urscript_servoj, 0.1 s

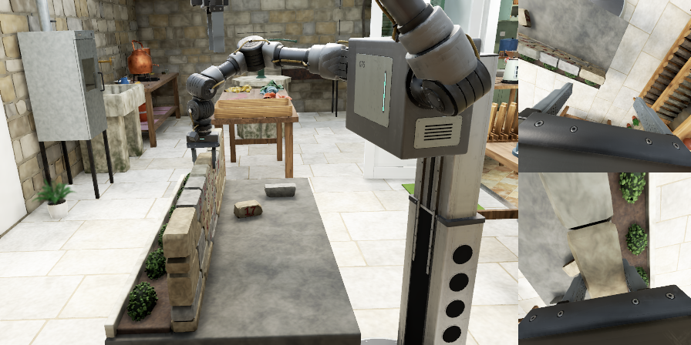R joints 100 44 -125 82 -65 10 -132, 561 -437 236, 0 -2 -100, 98 -18 0, 56. L joints 146 -5 -142 61 -85 73 130, 544 140 671, 0 0 -100, 0 100 0, 110. Torso joints 815. Base. Camera 625 1062 702, -16 -93 -32, -98 18 -3
servoj([1.7538, 0.7727, -2.1817, 1.4259, -1.1269, 0.1777, -2.3075]) # right
rq_move(125) # right
servoj([2.5507, -0.0815, -2.4843, 1.0716, -1.4768, 1.2785, 2.2717]) # left
rq_move(0) # left
set_torso([0.815])
set_base([0.000, 0.000, 0.0000])

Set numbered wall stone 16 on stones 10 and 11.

servoj([1.7485, 0.7700, -2.1836, 1.4232, -1.1257, 0.1769, -2.3068]) # right
rq_move(84) # right
servoj([2.5492, -0.0841, -2.4894, 1.0685, -1.4747, 1.2824, 2.2702]) # left
set_base([0.000, 0.000, 0.0001])
